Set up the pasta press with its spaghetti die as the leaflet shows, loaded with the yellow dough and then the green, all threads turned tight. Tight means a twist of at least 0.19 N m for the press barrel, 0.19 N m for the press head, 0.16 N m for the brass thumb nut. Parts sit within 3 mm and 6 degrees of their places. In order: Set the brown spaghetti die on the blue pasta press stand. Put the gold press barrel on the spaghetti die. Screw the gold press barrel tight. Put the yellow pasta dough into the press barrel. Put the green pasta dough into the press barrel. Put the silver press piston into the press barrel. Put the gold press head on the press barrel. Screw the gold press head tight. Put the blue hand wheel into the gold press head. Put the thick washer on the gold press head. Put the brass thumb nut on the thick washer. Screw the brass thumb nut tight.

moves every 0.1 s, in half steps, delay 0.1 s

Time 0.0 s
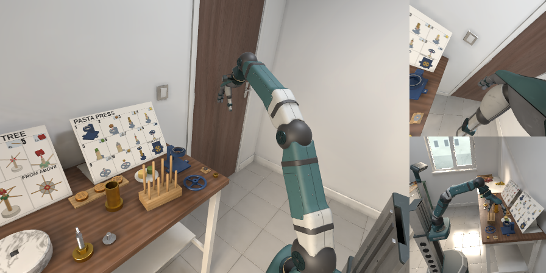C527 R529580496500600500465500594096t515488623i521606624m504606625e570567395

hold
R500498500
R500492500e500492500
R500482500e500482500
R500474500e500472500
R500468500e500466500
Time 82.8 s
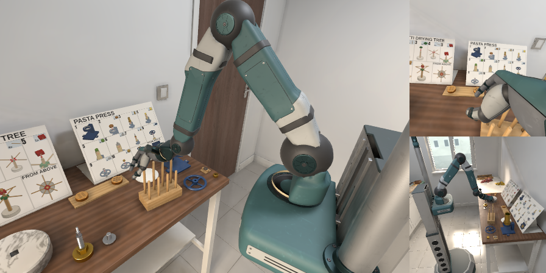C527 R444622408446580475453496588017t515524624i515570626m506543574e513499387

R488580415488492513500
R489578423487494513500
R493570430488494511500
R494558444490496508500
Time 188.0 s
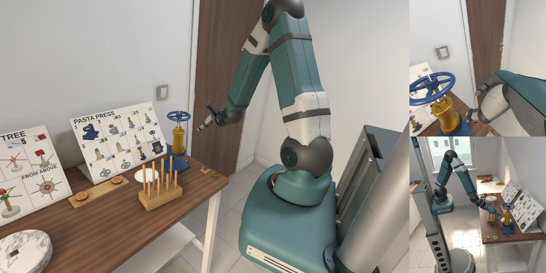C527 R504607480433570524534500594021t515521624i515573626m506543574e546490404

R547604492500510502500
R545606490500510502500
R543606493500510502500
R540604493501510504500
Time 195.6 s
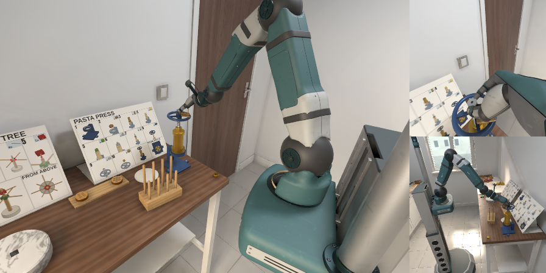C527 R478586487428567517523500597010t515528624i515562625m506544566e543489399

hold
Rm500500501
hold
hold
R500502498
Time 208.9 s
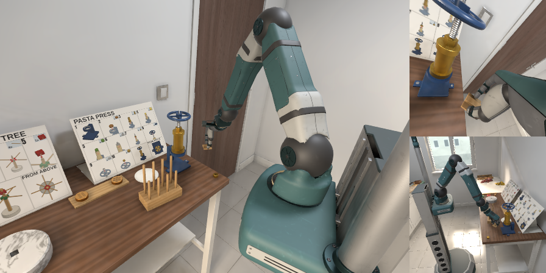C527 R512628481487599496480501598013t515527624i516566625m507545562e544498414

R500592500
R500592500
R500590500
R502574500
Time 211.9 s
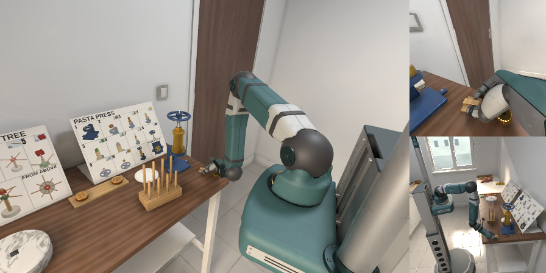C527 R513662480429561536545500589013t516527624i516565625m507545562e537543441

hold
R500500500
hold
Rt500501500i500499500m500500502
Rm500499503
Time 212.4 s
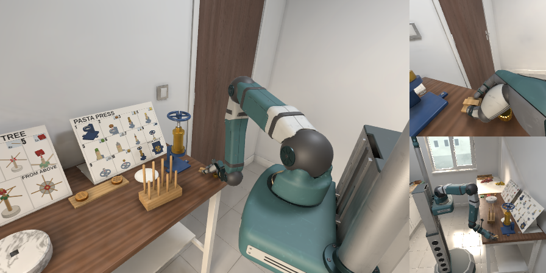C527 R513662480427556539547500588013t516527624i516565625m507545562e537548442

Rm500499504
hold
Rm500500502
hold
Rm500500501
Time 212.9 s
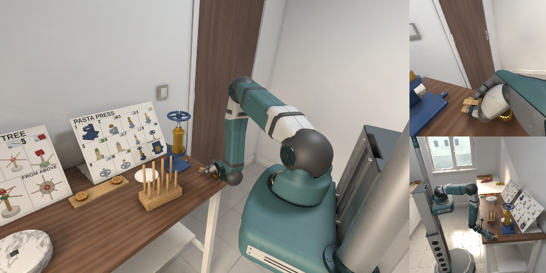C527 R513662480427556539547500588012t516527624i516565625m507544567e537548442

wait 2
Rt499500500i500500499m500500501
Rt500498500i500503500m500500502
Rt499495500i499506500m500501504
Rt499494500i499506501
Ri500504501m500500502
Rm499500502
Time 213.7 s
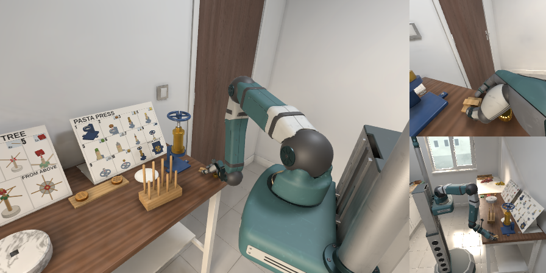C527 R513662480427556539547500588019t515523624i515571625m507544571e537548442

hold
Rm500500502
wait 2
R498474498m500499501
R493446495500498498500
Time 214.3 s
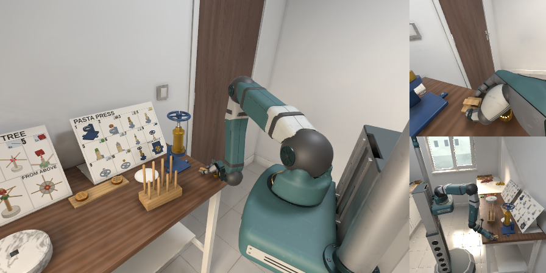C527 R513662480427556539547500588022t515521624i515573626m506544574e537548442

R477426480499490494500
R457416464500484490500
R443412453499478486500
R437416446499474484500
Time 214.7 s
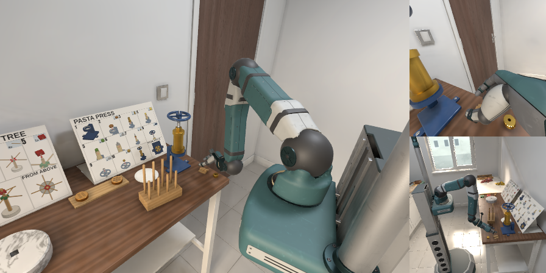C527 R507646475427560533540498592022t515521624i515572626m506543574e535532437

R433420445501472485500
R430420444501472485500
R430420442501470485500
R431422437500470484500
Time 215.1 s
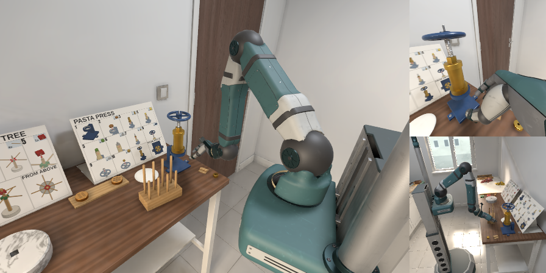C527 R494629463429568519521494598022t515521624i515572626m506543574e531512422

R435426434500470484500
R434426431501470485500
R435428426501468485500
R438430421500468484500
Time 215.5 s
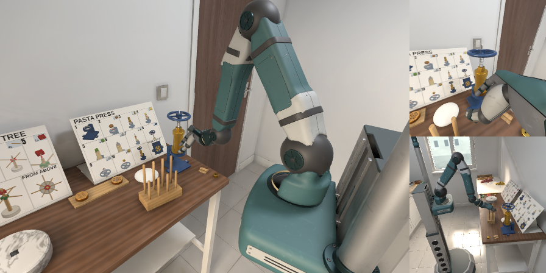C527 R482614449435576505499492600022t515521624i515572626m506543574e532495404

R441434419500468484500
R444436414500466484500
R447440409500466484500
R449442405500466484500
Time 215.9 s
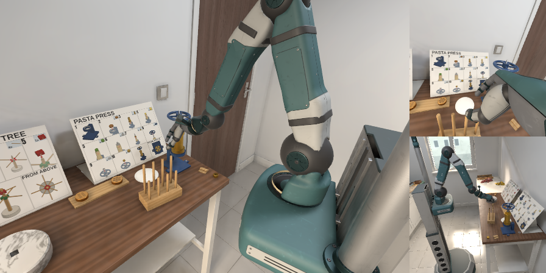C527 R471600432445583492474493596022t515521624i515572626m506543574e540484385

R454448400501464485500
R459452394503462485500
R466458391505460485500
R471462386507458486500
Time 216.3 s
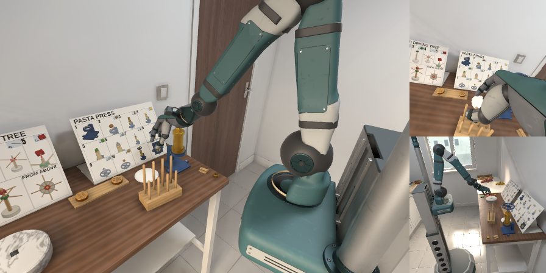C527 R463590412459589481450495586022t515521624i515572626m506543574e550479372

R476468382509456486500
R482474379512454487500
R489482375512450489500
R497488376514450491500
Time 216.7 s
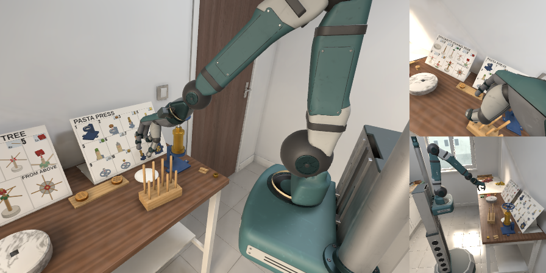C527 R460584389475594477424495565022t515521624i515572626m506543574e559478365

R503492374515450493500
R507494374513448493500
R513500372513448495500
R517502371513448495500
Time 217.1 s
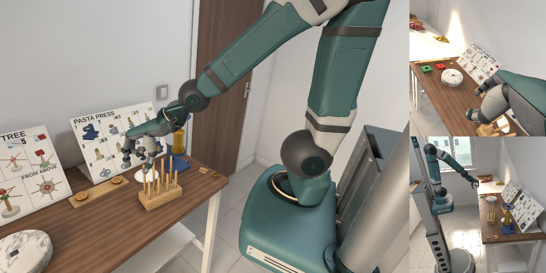C527 R462583365488598482406494533022t515521624i515572626m506543574e564477363

R521506373511450495500
R524508374512450497500
R528512375510450498500
R532514376510452498500
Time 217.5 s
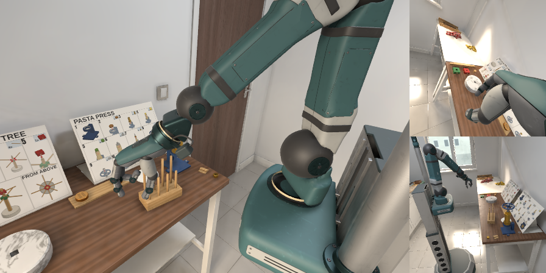C527 R467584341496599489400495497022t515521624i515572626m506543574e565477363

R534516376510452498500
R537516377508454498500
R536516384508458498500
R533516397506462501500
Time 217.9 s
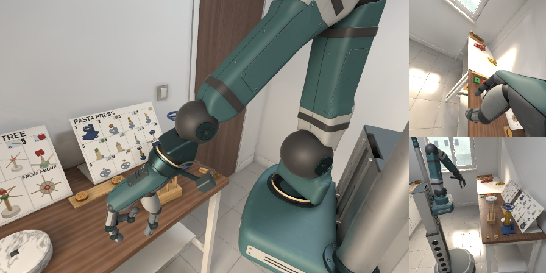C527 R474587318500600496407498464022t515521624i515572626m506543574e561477361

R528512414504470501500
R523508436502478500500
R514506462502488500500
R504502483
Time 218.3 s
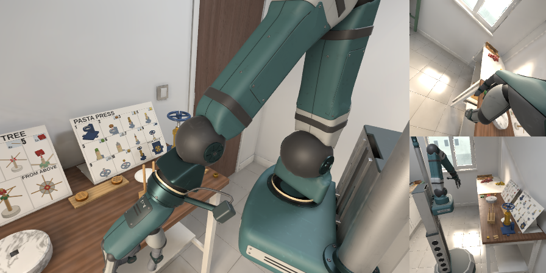C527 R479590303500600500416500446022t515521624i515572626m506543574e557478358

hold
hold
R502500498
hold
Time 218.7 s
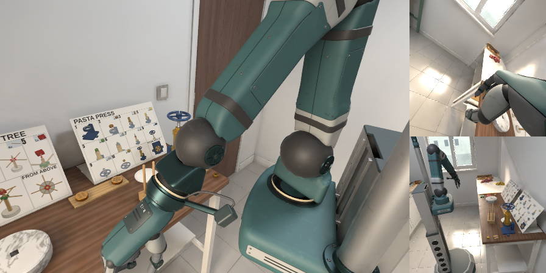C527 R479590302500600500416500445022t515521624i515572626m506543574e556478357

R500500500500500500500 B500500499
R500500500 B500500495
B500500490
B500500484
B500500478
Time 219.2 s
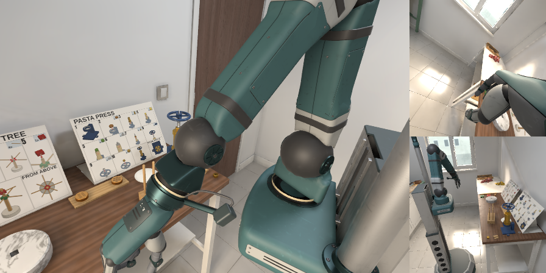C527 R479590303500600500416500446022t515521624i515572626m506543574e556478357

B500500472
B500500467
R500500502 B500500463
B500500458
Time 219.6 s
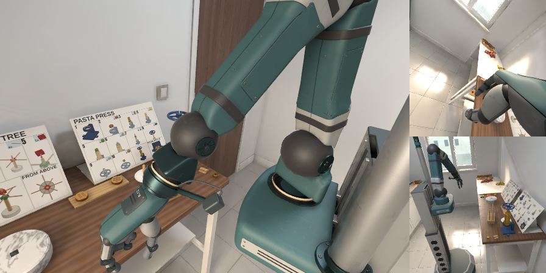C527 R475590311500600500412500453022t515521624i515572626m506543574e556478359

B500500452
B500500448
B499500443
B499500439
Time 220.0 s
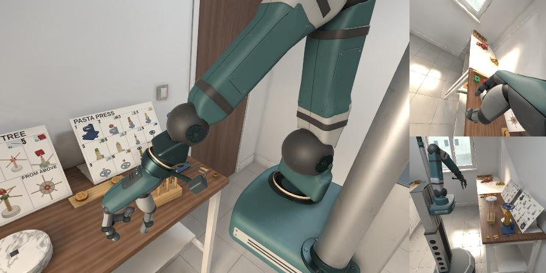C527 R470590326500600500406500465022t515521624i515572626m506543574e557478362

B500500435
R498500502 B500500431
B500500428
B499500425
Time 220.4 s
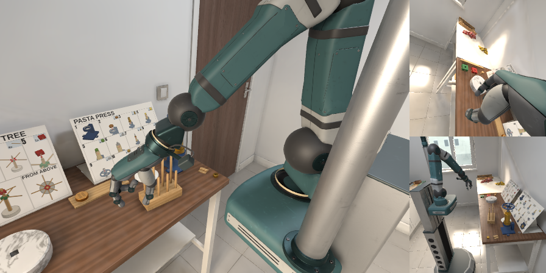C527 R466590347500600500401500483022t515521624i515572626m506543574e558478366

B499500423
B499500420
B500500417
B500500415
